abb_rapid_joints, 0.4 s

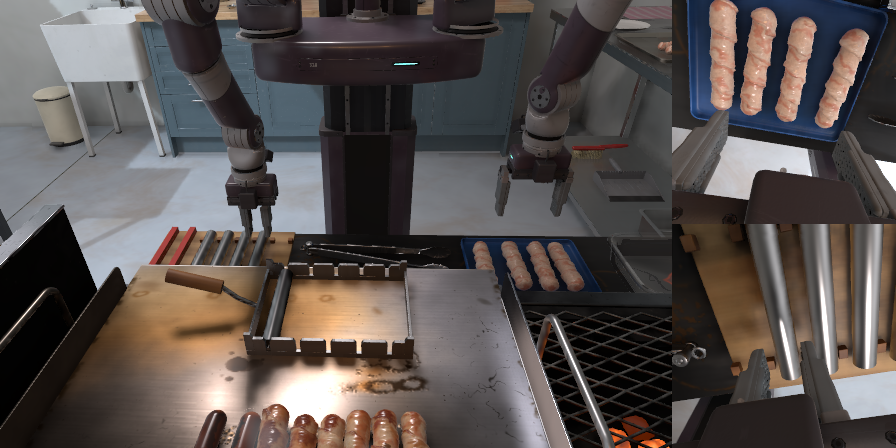R joints 15 52 62 97 0 -30 -15, 202 -227 62, -1 0 -100, 0 -100 0, 30. L joints 36 37 52 109 0 -17 -35, 229 310 136, 0 0 -100, 1 -100 0, 94. Torso joints 855. Base. Camera 1025 13 625, -83 -8 -55, -7 100 -3
T_ROB_R: MoveAbsJ [15.3,51.5,62.1,96.9,-0.1,-30.0,-15.4], vmax, fine, tool0;
T_ROB_R: g_MoveTo 29.8;
T_ROB_L: MoveAbsJ [35.9,37.2,51.6,108.7,-0.3,-17.3,-35.1], vmax, fine, tool0;
T_ROB_L: g_MoveTo 94.0;
Set_torso [855.4];
Set_base [0.0,0.0,0.0];

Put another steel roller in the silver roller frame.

T_ROB_R: MoveAbsJ [15.2,52.9,62.0,95.5,0.0,-30.0,-15.3], vmax, fine, tool0;
T_ROB_L: MoveAbsJ [35.8,37.2,51.6,108.7,-0.2,-17.3,-35.1], vmax, fine, tool0;
Set_base [-0.2,-0.2,0.0];
